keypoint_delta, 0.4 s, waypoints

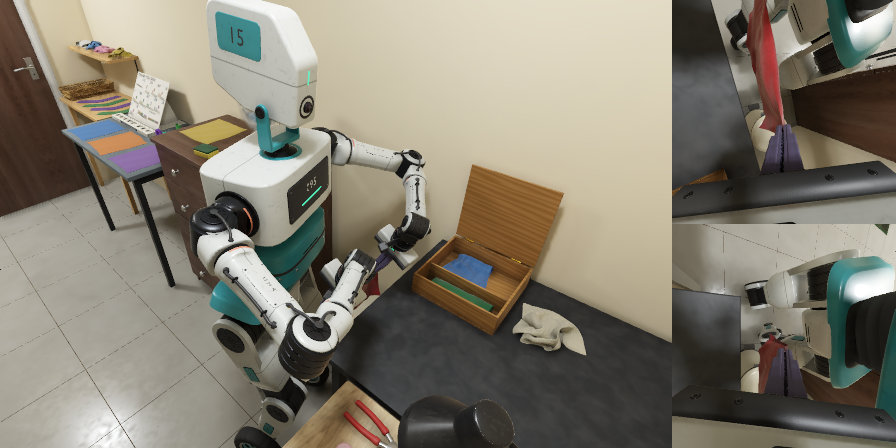R -32 822 764, -34 88 33, -61 -47 63, 2. L 128 821 919, -33 88 33, -62 -47 63, 2. Base. Camera 883, 0 58 82, 100 0 0

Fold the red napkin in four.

R500500500497498503503502497 L500500500503502497497498503 B500500500
